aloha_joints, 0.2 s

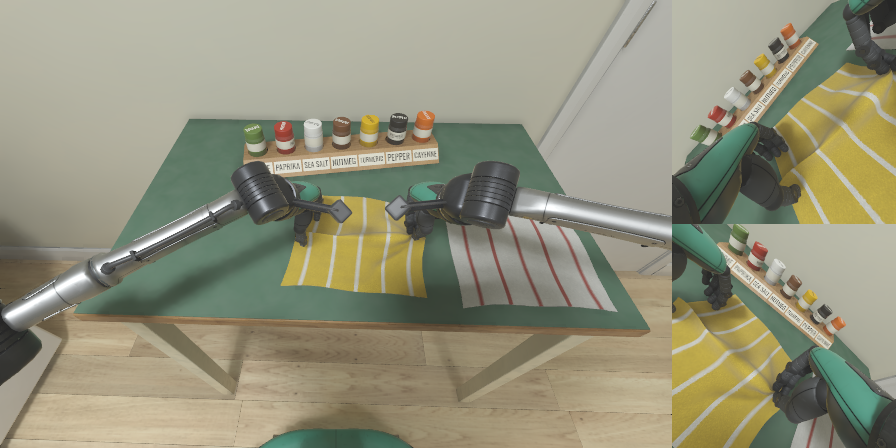R joints 73 58 -87 120 -143 63 -115, 485 -148 48, 0 0 -100, 99 15 0, 0, tips 17 37 123, 23 49 124, 7 46 125, -10 43 56, -22 42 51. L joints 49 35 -61 108 27 -71 47, 508 53 27, 1 -1 -100, -96 27 -1, 50, tips 15 -14 124, 21 -79 125, 4 -79 125, -13 -80 122, -28 -81 109. Torso joints 250. Base. Head 0 44. Camera 132 0 498, 63 0 -77, 0 -100 0
[0.855, 0.614, -1.063, 1.886, 0.464, -1.247, 0.823, 0.52, 0.015, -0.014, 0.124, 0.021, -0.079, 0.125, 0.004, -0.079, 0.125, -0.013, -0.080, 0.122, -0.028, -0.081, 0.109, 1.279, 1.012, -1.512, 2.089, -2.492, 1.091, -2.007, 0.00, 0.017, 0.037, 0.123, 0.023, 0.049, 0.124, 0.007, 0.046, 0.125, -0.010, 0.043, 0.056, -0.022, 0.042, 0.051, 0.250, 0.000, 0.000, 0.000, 0.000, 0.768]

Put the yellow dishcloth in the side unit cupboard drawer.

[0.849, 0.614, -1.065, 1.879, 0.457, -1.236, 0.823, 0.52, 0.015, -0.015, 0.124, 0.021, -0.079, 0.125, 0.004, -0.079, 0.125, -0.013, -0.079, 0.122, -0.028, -0.081, 0.109, 1.279, 1.012, -1.512, 2.090, -2.492, 1.091, -2.007, 0.00, 0.017, 0.052, 0.117, 0.021, 0.042, 0.121, 0.005, 0.038, 0.120, -0.010, 0.043, 0.056, -0.022, 0.042, 0.051, 0.250, 0.000, 0.000, 0.000, 0.000, 0.770]
